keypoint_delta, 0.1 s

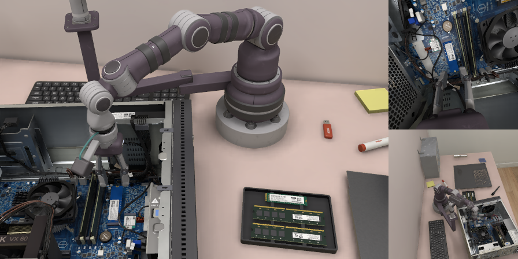R -155 576 500, 0 100 0, -100 0 -3, 27. Camera 649, -1 67 74, 100 1 0

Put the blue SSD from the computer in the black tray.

R500502500500500500500500500
